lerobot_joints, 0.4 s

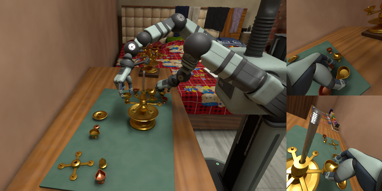R joints 125 14 48 79 16 -33 -44, 565 12 160, -20 17 -97, 65 76 0, 21, tips 13 15 105, 12 61 105, 5 38 53, -8 36 47. L joints 120 -17 67 106 44 27 35, 373 -218 60, -8 -50 -86, -99 16 0, 36, tips 13 -6 105, 13 -72 106, 6 -37 62, -8 -34 55. Torso joints 617. Base. Camera 508 693 547, -2 -87 -50, -100 1 2
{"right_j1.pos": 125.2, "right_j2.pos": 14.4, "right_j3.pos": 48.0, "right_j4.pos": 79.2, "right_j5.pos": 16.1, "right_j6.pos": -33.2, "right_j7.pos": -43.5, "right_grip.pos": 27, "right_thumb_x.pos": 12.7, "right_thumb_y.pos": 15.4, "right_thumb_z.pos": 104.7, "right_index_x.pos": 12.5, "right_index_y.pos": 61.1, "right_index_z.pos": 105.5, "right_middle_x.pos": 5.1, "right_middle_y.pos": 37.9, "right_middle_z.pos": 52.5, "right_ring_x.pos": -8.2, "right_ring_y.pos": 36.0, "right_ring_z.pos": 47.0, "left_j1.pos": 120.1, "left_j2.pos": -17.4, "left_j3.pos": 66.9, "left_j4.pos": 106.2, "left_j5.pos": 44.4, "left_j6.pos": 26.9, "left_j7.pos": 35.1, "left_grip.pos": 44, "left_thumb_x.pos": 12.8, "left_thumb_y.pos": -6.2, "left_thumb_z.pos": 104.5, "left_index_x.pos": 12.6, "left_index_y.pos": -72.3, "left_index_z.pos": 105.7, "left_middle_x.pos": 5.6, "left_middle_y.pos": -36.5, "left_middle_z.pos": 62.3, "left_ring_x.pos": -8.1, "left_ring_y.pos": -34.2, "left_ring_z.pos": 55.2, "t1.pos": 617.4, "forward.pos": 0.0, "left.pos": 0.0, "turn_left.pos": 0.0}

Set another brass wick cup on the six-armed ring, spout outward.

{"right_j1.pos": 124.6, "right_j2.pos": 15.9, "right_j3.pos": 49.7, "right_j4.pos": 81.5, "right_j5.pos": 18.9, "right_j6.pos": -29.5, "right_j7.pos": -43.6, "right_grip.pos": 8, "right_thumb_x.pos": 12.7, "right_thumb_y.pos": 25.1, "right_thumb_z.pos": 102.5, "right_index_x.pos": 13.6, "right_index_y.pos": 51.4, "right_index_z.pos": 103.6, "right_middle_x.pos": 5.1, "right_middle_y.pos": 37.9, "right_middle_z.pos": 52.4, "right_ring_x.pos": -8.2, "right_ring_y.pos": 36.1, "right_ring_z.pos": 46.9, "left_j1.pos": 112.1, "left_j2.pos": -18.6, "left_j3.pos": 68.5, "left_j4.pos": 102.0, "left_j5.pos": 47.8, "left_j6.pos": 30.8, "left_j7.pos": 30.7, "left_grip.pos": 34, "left_thumb_x.pos": 12.8, "left_thumb_y.pos": -13.2, "left_thumb_z.pos": 104.6, "left_index_x.pos": 12.7, "left_index_y.pos": -67.4, "left_index_z.pos": 105.7, "left_middle_x.pos": 5.7, "left_middle_y.pos": -36.5, "left_middle_z.pos": 62.4, "left_ring_x.pos": -8.1, "left_ring_y.pos": -34.2, "left_ring_z.pos": 55.3, "t1.pos": 617.6, "forward.pos": 0.0, "left.pos": 0.0, "turn_left.pos": 0.0}
